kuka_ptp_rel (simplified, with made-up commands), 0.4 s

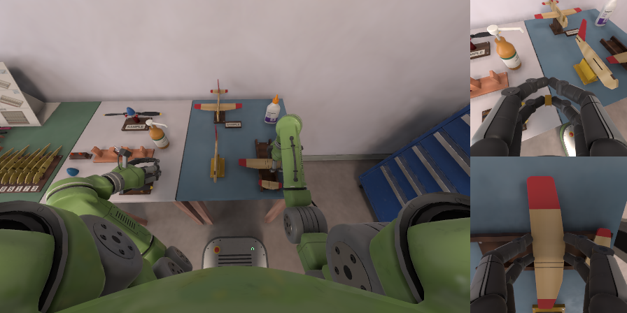R joints -1 -20 69 62 57 -145 -122, 472 -194 51, 0 0 -100, -100 0 0, 46, tips 18 -31 146, 18 30 146, -18 32 146, -18 -32 146. L joints 49 -25 30 134 104 -143 106, 392 290 191, 69 -26 -67, -35 -94 0, 0, tips 18 6 146, 18 -7 146, -18 -12 147, -18 11 147. Torso joints 741. Base. Camera 101 -1 712, 53 -1 -85, -2 -100 0

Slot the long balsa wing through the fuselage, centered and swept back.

R: PTP_REL {A1 -8.50, A2 -4.17, A3 11.40, A4 -5.45, A5 3.25, A6 -3.76, A7 10.88}
R: GRIP(31.2)
L: PTP_REL {A1 -0.08, A2 0.58, A3 -1.90, A4 0.69, A5 -0.93, A6 0.92, A7 -1.16}
L: GRIP(0.3)
SET_torso({t1 4.4})
